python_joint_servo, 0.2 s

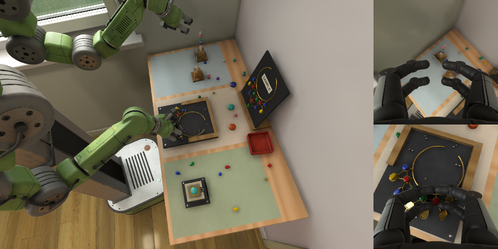R joints -24 -63 56 93 151 64 -87, 370 -111 27, 54 7 -84, 13 -99 1, 0, tips 18 -8 130, 18 6 130, -18 12 131, -18 -12 130. L joints -11 -23 71 79 112 125 -98, 542 210 251, 47 33 -82, 57 -82 0, 22, tips 18 19 130, 18 -19 131, -18 -19 131, -18 19 131. Torso joints 756. Base. Camera 314 -494 804, 11 44 -89, 91 -40 -8
right.servo_j([-0.427, -1.094, 0.974, 1.627, 2.636, 1.125, -1.517])
right.gripper.move(0.000)
right.move_thumb(0.018, -0.008, 0.130)
right.move_index(0.018, 0.006, 0.130)
right.move_middle(-0.018, 0.012, 0.131)
right.move_ring(-0.018, -0.012, 0.130)
left.servo_j([-0.200, -0.395, 1.240, 1.371, 1.946, 2.176, -1.706])
left.gripper.move(0.022)
left.move_thumb(0.018, 0.019, 0.130)
left.move_index(0.018, -0.019, 0.131)
left.move_middle(-0.018, -0.019, 0.131)
left.move_ring(-0.018, 0.019, 0.131)
torso.move(0.756)
base.move(0.000, 0.000, 0.000)

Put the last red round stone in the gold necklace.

right.servo_j([-0.423, -1.090, 0.972, 1.622, 2.640, 1.122, -1.519])
right.gripper.move(0.012)
right.move_thumb(0.018, -0.015, 0.131)
right.move_index(0.018, 0.015, 0.131)
right.move_middle(-0.018, 0.015, 0.131)
right.move_ring(-0.018, -0.015, 0.130)
left.servo_j([-0.200, -0.395, 1.239, 1.372, 1.948, 2.174, -1.704])
left.move_middle(-0.018, -0.020, 0.131)
